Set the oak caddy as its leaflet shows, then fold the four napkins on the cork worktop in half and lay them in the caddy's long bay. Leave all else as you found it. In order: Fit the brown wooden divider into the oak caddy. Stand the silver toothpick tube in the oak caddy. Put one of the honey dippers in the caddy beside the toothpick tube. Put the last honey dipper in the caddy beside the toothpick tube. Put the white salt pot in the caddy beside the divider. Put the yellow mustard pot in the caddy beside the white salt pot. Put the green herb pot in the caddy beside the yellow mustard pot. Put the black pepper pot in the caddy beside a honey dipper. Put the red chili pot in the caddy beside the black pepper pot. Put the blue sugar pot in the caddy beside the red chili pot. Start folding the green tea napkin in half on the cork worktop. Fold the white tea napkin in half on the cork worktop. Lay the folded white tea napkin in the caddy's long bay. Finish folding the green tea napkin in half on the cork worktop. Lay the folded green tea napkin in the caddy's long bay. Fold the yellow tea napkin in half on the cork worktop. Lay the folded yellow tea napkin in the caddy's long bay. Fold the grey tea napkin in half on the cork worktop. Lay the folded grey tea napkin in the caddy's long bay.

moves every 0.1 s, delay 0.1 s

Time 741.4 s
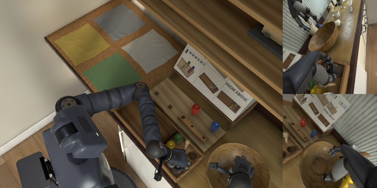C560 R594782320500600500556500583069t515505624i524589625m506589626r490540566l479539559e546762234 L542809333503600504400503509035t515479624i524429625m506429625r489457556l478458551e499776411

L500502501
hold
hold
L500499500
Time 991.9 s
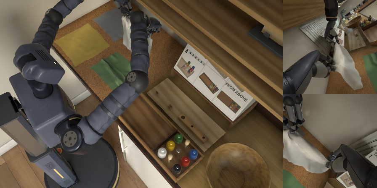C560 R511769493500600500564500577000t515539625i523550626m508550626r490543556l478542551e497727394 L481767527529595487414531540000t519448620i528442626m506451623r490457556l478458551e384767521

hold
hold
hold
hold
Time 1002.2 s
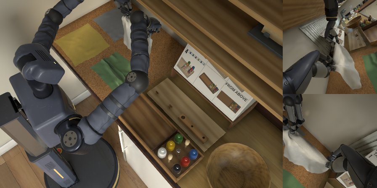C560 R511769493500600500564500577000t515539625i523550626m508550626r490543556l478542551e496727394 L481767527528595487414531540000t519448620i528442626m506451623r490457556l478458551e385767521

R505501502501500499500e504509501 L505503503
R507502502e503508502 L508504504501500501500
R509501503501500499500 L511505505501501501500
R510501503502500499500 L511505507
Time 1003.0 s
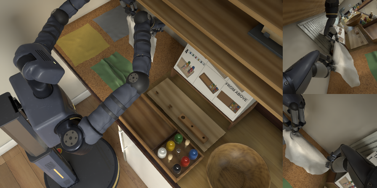C560 R517770496502600502564497576000t515539625i523550626m508550626r490543556l478542551e497732396 L489770531526596487414529542000t519448620i528442626m506451623r490457556l478458551e393766520

R510501503502500499500 L512506507500501501500
R510501504502499498500 L512506507
R511501504 L511506507501501501500
R510501504501500499500 L511505508
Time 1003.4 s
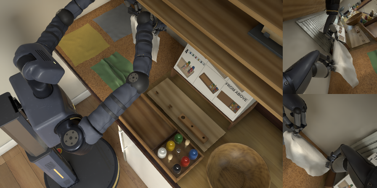C560 R522770498505600505564493577000t515539625i524550626m508550626r490543556l478542551e497734397 L495773534525596487414528543000t519448620i528442626m506451623r490457556l478458551e402765518

R509500503502500499500 L511505508
R509501503502500498500 L510507507501501501500
R508503502 L508508505
R506505501501500499500 L506508503
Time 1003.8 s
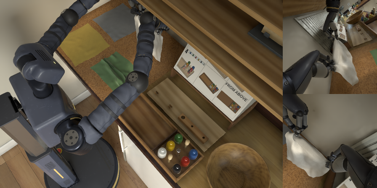C560 R525771500506600507564491577000t515539625i524551626m508550626r490543556l478542551e496735398 L499775537524596487415527545000t519448620i528442627m506451623r490457556l478458551e408763516

R503506500 L502509502
R501508498e506508497 L499510501
R499509497e507509496 L497510500
R498510496e507507494 L496511498
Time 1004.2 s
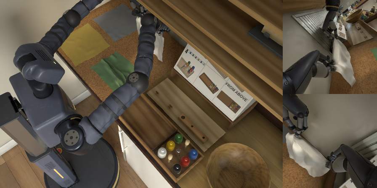C560 R526774500507599508564490576000t515539625i524551626m508550626r490543556l478542551e497737398 L500779537523596487415526545000t519448620i528442627m506451623r490457556l478458551e409764515

R496510494 L494512496
R493511493 L492512495e485508506
R492511492 L490512494
R491511491 L489512493
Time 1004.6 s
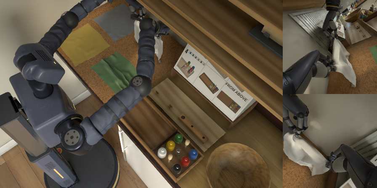C560 R524779498507599508564489576000t515539625i524551626m508550626r490543556l478542551e501739394 L498784535523596488415526545000t519448620i528442627m506451623r490457556l478458551e403769517

R491512490 L489513492
R491512490 L489513493
R491512490 L489513493
R491512491 L489513492
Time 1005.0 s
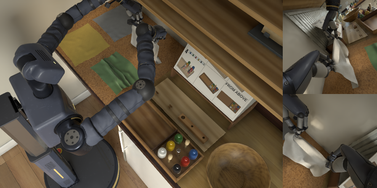C560 R520784495507599508564489576000t515539625i524551626m508550626r490543556l478542551e504740390 L494789532523596488415526545000t519448620i528442627m506451623r490457556l478458551e396774518

R491513491 L488513492
R491513490 L488513493
R490512490 L489513493
R491512490 L489513492
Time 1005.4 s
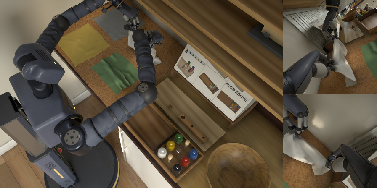C560 R516789492507599508564489576000t515539625i524551626m508550626r490543556l478542551e506741388 L490794529523596488415526545000t519448620i528442627m506451623r490457556l478458551e390777519

R491513490 L489513492
R491513491 L489513492
R491513491 L489513492
R491513490 L488513493
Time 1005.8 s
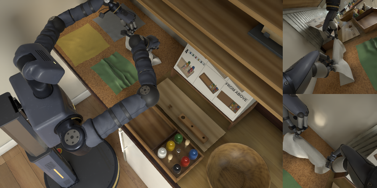C560 R511795488507599508564489576000t515539625i524551626m508550626r490543556l478542551e508742385 L485800525523596488415526545000t519448620i528442627m506451623r490457556l478458551e382780519

R491512490 L489513492
R491512491 L489513493
R491512491 L490512493
R492512491 L490512493
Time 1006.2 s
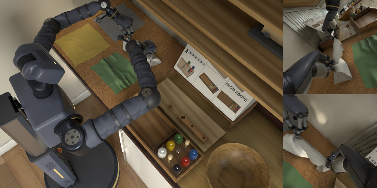C560 R508800485507599508564489576000t515539625i524551626m508550626r490543556l478542551e509743384 L482805522523596488415526545000t519448620i528442627m506451623r490457556l478458551e378782519

R492511491 L490512493
R492511491 L490512493
R493510492 L491510494
R494509493 L492508495
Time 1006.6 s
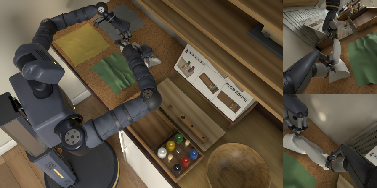C560 R504806481507599508564489576000t515539625i524551626m508550626r490543556l478542551e510745382 L477811518523596488415527545000t519448620i528442627m506451623r490457556l478458551e371784518

R496506495 L494506497
R498504496 L496504498
hold
R500501498
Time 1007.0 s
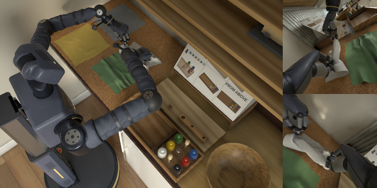C560 R502808480507599508564489576000t515539625i524551626m508550626r490543556l478542551e511746382 L476813517523596488415527545000t519448620i528442627m506451623r490457556l478458551e369784518

L499501501
hold
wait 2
R501501499 L499500500501500501500
R501502498499500501500 L499500500501501501500
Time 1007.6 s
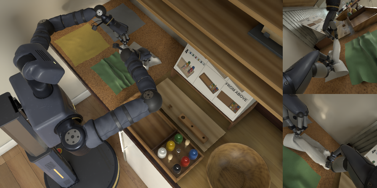C560 R502808480507599508564489576000t515539625i524551626m508550626r490543556l478542551e511746382 L476813517523596488415526545000t519448620i528442627m506451623r490457556l478458551e369784518

R500505498498500502500 L499501500501501501500
R500506498498500502500 L499501500501502502500
R501507498497500502500 L500501501501502502500
R503507499496500502500 L501501502501502502500
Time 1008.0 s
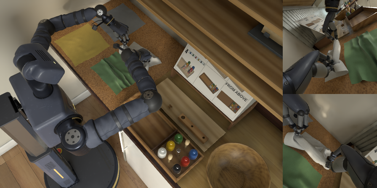C560 R501811479504600505564494577000t515539625i524551626m508550626r490543556l478542551e510747383 L476813517521597488415524547000t519448620i528442627m506451623r490457556l478458551e371784518

R506506502497500503500 L503502503502503503500e509495502
R508504505497500503500 L506502504502503503500
R512502507497500502500 L508501506502503503500
R514501508497500502500 L509502507502503503500
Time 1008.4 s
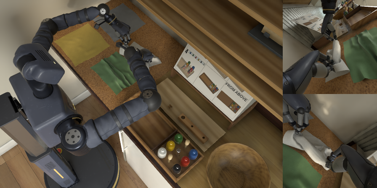C560 R505813481500600500564500577000t515539625i524551626m508550626r490543556l478542551e509749385 L478814518517598490416520551000t519448620i528442627m506451623r490457556l478458551e376783519

R514501509497500502500 L509501508502503502500
R514500509497500502500 L509502508502503502500i491521491
R515500509498500502500 L509502507502503503500
R515502509498500502500 L509503507502503503500
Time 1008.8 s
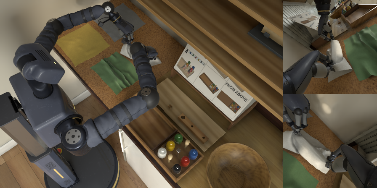C560 R510813485497600496564505577000t515539625i524551626m508550626r490543556l478542551e508750389 L482815521513599491418516555000t519448620i519438627m506452623r490457556l478458551e384783518

R514505508498500502500 L509505507502503503500i500527489
R514506508498500502500 L509507506502503502500
R513507508498500502500 L509507506502503502500
R513509508498500502500 L508508506502503503500
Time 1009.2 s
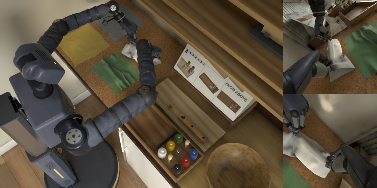C560 R515815488494600493564509576000t515539625i524551626m508550626r490543556l478542551e506753392 L486817523510599492420512559000t520448620i522438628m506456621r490457556l478458551e390783518

R513509508498500501500 L508508506502503503500
R513509508498500501500e491514512 L507509505502503502500i497526489
R511508507 L506509505502503502500
R510509506499500501500 L505508505502502502500
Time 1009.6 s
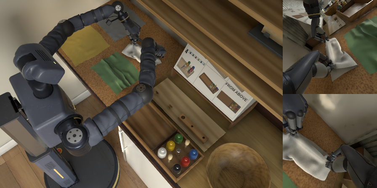C560 R520820492492599490564513576000t515539625i524551626m508550626r490543556l478542551e501759398 L489821526506600494423508563000t520447620i522437628m505457620r490457556l478458551e398783516

R509509504e493511509 L505507504502501502500
R507510503e495512504 L504508503502500502500
R506508502e496507504 L503507502502500501500
R505507502e496505504 L502506502502500501500
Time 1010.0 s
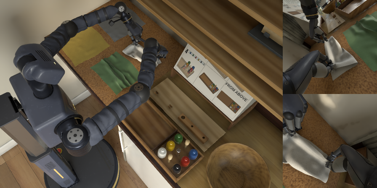C560 R523824494491599489564514576000t515539625i524551626m508550626r490543556l478542551e498764401 L491824527504600496423505564000t520447620i522437628m505457620r490457556l478458551e402783514

R504504501 L501504502
R503504500
L500501502
hold
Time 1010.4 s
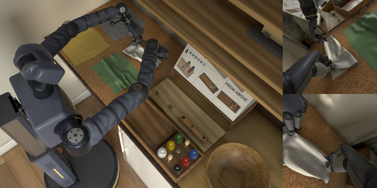C560 R524825495491599489564514576000t515539625i524551626m508550626r490543556l478542551e497765402 L492825527503600497423504564000t520447620i522437628m505457619r490457556l478458551e403783514

L499500501
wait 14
R501497499 L499498501
R500495499501500499500 L499496501500499500500
R500490498502500498500 L498491501499497499500
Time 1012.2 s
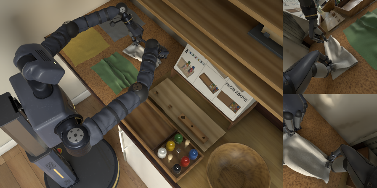C560 R524825495491599489564514576000t515539625i524551626m508550626r490543556l478542551e497764402 L492825527503600497423504564000t520447620i522437628m505457619r490457556l478458551e403783514

R500486498503500497500e509496490 L498488502498497498500
R499483498504500497500e510497490 L498485502498496497500
R497482498504500497500e510495488 L499483502498495497500
R498480498504500496500 L499482502497495496500
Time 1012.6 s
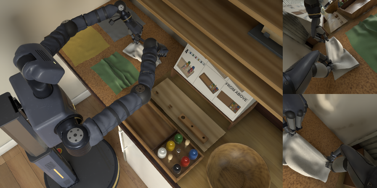C560 R523820495494600494564509576000t515539625i524551626m508550626r490543556l478542551e501763399 L492820528506600495421508560000t520447620i522437627m505457619r490457556l478458551e401782515

R498480498504500496500 L498482503497496496500
R498479499504500496500 L498481503497495496500
R497480498504500497500 L499481502498495496500
R498479498504500497500 L499482502498495496500e490494503
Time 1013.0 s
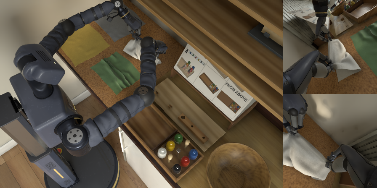C560 R522812495500600499564500577000t515539625i524551626m508550626r490543556l478542551e504759395 L492813528512599492418515555000t520447620i522437627m505458619r490457556l478458551e397781516

R498479499504500497500 L499481502497495496500
R499478500505500496500 L499480503497495496500
R499478500505500496500 L499479504498495496500
R500477501504500497500 L501478504498494496500
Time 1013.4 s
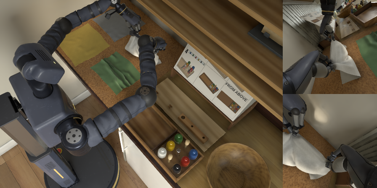C560 R522803495505600506564492576000t515539625i524551626m508550626r490543556l478542551e506754392 L492805529519598489415522548000t520447620i522438627m505458619r490457556l478458551e394779518

R501475501504500497500 L501477504498494496500
R501475501504499496500 L501477504498494496500
R501475501504499496500 L501477504498494496500
R501476502505500497500 L501477504498495496500
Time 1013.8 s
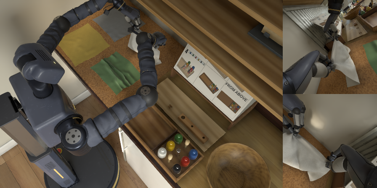C560 R522793495510599512563484576000t515539625i524551626m508550626r490543556l478542551e507749390 L493796531525596488413528540000t520447620i522438627m505458619r490457556l478458551e392778518

R501475502505500497500 L501477504499495496500
R502476501504500496500 L501478504499494495500
R502477502504500496500e500494498 L502478505498494495500
R503479503504500497500 L503481506498495497500
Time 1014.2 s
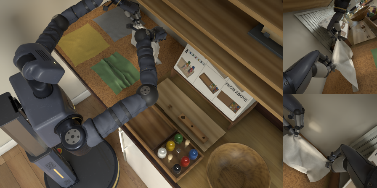C560 R523783497515597518562476575000t515539625i524551626m508550626r490543556l478542551e507745388 L494786532532594488412534533000t520447620i522438627m505458619r490457556l478458551e390776519

R505482504503500497500 L505483507499495497500
R507485505503500498500 L506486507500496498500e502492501
R508486506503500498500 L507487508500496498500
R509486506503500498500 L508488508500496498500
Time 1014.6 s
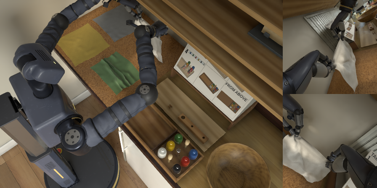C560 R525775499519595523561470573000t515539625i524551626m508549626r490543556l478542551e506743389 L497778535537592489411539526000t520447620i522438627m505458619r490457556l478458551e392772519

R509486507503500497500 L508489508499496498500
R508488507503500497500 L508490509499496498500
R508489506503500498500 L508490509500496498500
R509491506503500498500 L508493509500497499500
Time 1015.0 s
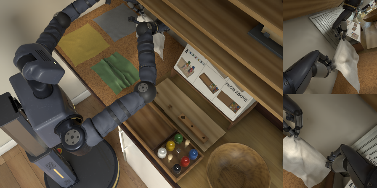C560 R528770502523594527560465572000t515539625i524551626m508549626r490543556l478542551e504742391 L500774539540591490411541520000t520447620i522438627m505458619r490457556l478458551e396770519

R510494506502500498500 L508495508500497499500
R510497506502500498500 L508498508500497499500
R509500507502500498500t502525490 L508501509500497499500
R509502507 L509502509
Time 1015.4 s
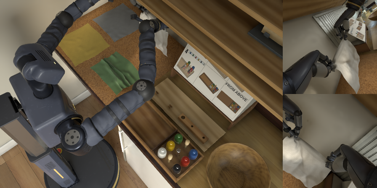C560 R532768505525592530559461571000t515539625i524551626m508549626r490543556l478542551e503742393 L504772541542590491411543517000t520447620i522438627m505458619r490457556l478458551e399769518

R509502506502500499500 L509502509501497500500
R510501506502500498500 L509502508
R510501506502500498500 L508502508500497499500
R508501505 L507502508
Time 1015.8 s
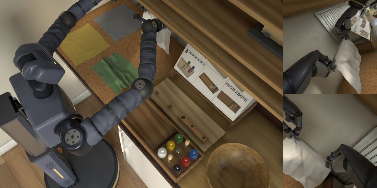C560 R536769509527591532558458570000t515539625i524551626m508549626r490543556l478542551e501744396 L508773545542590493411543515000t520447620i522438627m505458619r490457556l478458551e404768517

R507501505501500499500 L506502507500498500500
R506500503501500499500 L504501505
R504500501 L503500504501499500500
hold
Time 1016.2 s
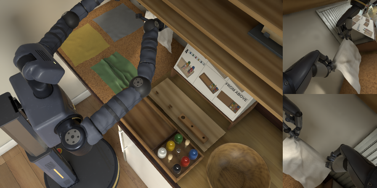C560 R539769511528590533558457569000t515539625i524551626m508549626r490543556l478542551e499745398 L511774547543590493411544513000t520447620i522438627m505458619r490457556l478458551e407767515

hold
L498500501500499500500
hold
L499501501
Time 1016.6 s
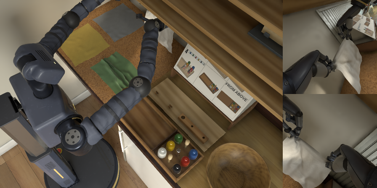C560 R539769511528590533558456569000t515539625i524551626m508549626r490543556l478542551e499745398 L511773548543590494411544513000t520447620i522438627m505458619r490457556l478458551e407767516

R501499499
hold
hold
hold
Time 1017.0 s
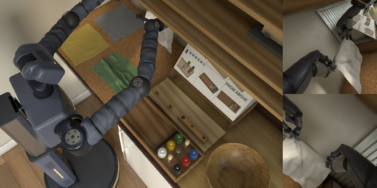C560 R539769511528590533558456569000t515539625i524551626m508549626r490543556l478542551e499745399 L511773548543590494411544512000t520447620i522438627m505458619r490457556l478458551e407767516

hold
hold
hold
hold
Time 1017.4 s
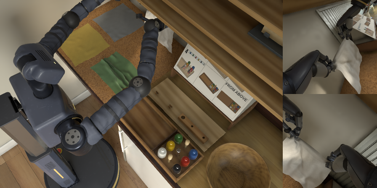C560 R539769511528590533558456569000t515539625i524551626m508549626r490543556l478542551e499745399 L511773548543590494411544512000t520447620i522438627m505458619r490457556l478458551e407767516

hold
R500501499 L498501501
R499502498 L498502500
R499505497 L497504499
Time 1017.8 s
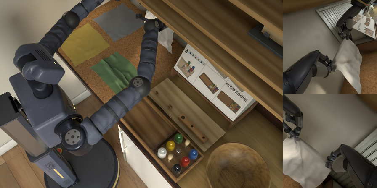C560 R538770511528590533558456569000t515539625i524551626m508549626r490543556l478542551e500745398 L511774548543590494411544513000t520447620i522438627m505458619r490457556l478458551e407767516

R498507496 L495506498
R496510495 L494507497
R495511494 L494508497
R495511494 L494509496
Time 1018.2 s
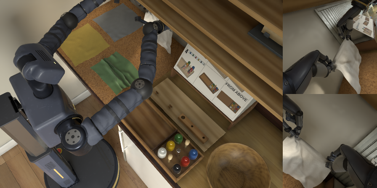C560 R537773510528590533558456569000t515539625i524551626m508549626r490543556l478542551e501746397 L509776546543590494411544513000t520447620i522438627m505458619r490457556l478458551e404769516

R495511494 L493509496
R495511494499500501500 L493509495
R494511493 L492509495500501501500
R493510493498500502500 L492509495e489502503
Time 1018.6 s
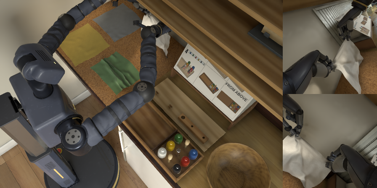C560 R534779507528590533558457569000t515539625i524551626m508549626r490543556l478542551e504748393 L506781544543590494411543513000t520447620i522438627m505458619r490457556l478458551e399774518

R494509493497500502500 L492509495500501501500
R493509493498500502500 L491510494500502502500
R492509492498500502500 L491510494500502502500
R492509492497500503500 L491509493
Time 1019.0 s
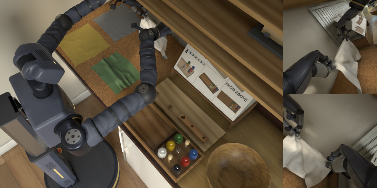C560 R531783505525592530559461570000t515539625i524551626m508549626r490543556l478542551e505749392 L503785541540591493410541516000t520447620i522438627m505458619r490457556l478458551e395775518

R492509491497499503500 L490509492500502501500
R491509491497499502500 L488509492500503502500
R490509490497500502500 L488509492
R489509490497500503500 L489509492501502501500
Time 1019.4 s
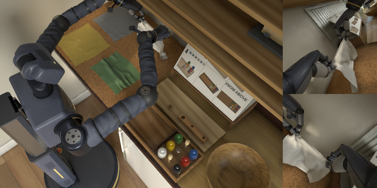C560 R527786501522594526560466572000t515539625i524551626m508549626r490543556l478542551e507749389 L499789537538592492410539518000t520447620i522438627m505458619r490457556l478458551e390777519

R489509490496500503500 L488509492501503501500
R490510490496500503500 L488510491500503502500
R490510490497500503500 L488510491500502502500
R489510490497500503500 L488510491500502502500
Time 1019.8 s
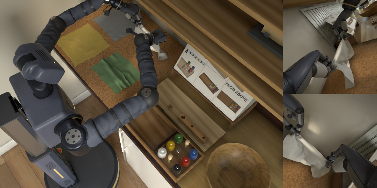C560 R522791497518596522561472574000t515539625i524551626m508549626r490543556l478542551e508749388 L494793534536593491410537522000t520447620i522438627m505458619r490457556l478458551e385779519

R489510490497500502500 L488510491500502502500
R489510490497500502500 L488510491501503502500
R489511489497500503500 L488510490501503502500
R489511489497500503500 L488510490501502503500
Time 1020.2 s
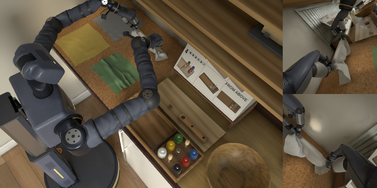C560 R518794494516597518562476575000t515539625i524551626m508549626r490543556l478542551e509750386 L490797530534594491410535526000t520447620i522438627m505458619r490457556l478458551e381780519

R490511490497500502500 L488510491500502503500
R490511490497500502500 L488511491500502502500
R489511490497500502500 L488511491501502502500
R490510490497500502500 L489511491501502502500
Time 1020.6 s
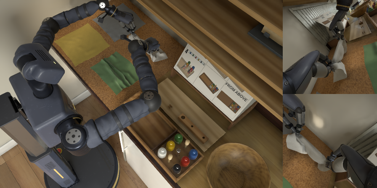C560 R512800489512598514563482575000t515539625i524551626m508550626r490543556l478542551e510751384 L485802525530595491410531529000t520447620i522438627m505458619r490457556l478458551e375782519

R491510491498500502500 L489510492500501502500
R491510491498500502500 L490511492500501502500
R491511491498500502500 L490510493501501502500e488498500
R491511491498500502500 L490511493501501502500m500503498e489498500
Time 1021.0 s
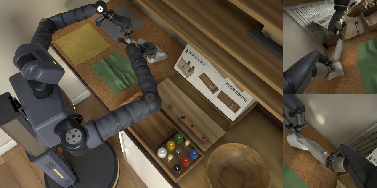C560 R508804485509599511564485576000t515539625i524551626m508550626r490543556l478542551e511752383 L481806522527596491409529531000t520447620i522438627m505458619r490457556l478458551e371782519

R491511492498500502500 L490510492501501502500e490498500
R492509492498500501500 L491510493500501502500
R494508493498500501500 L492508494500501502500m500501500
R496506495 L494506496
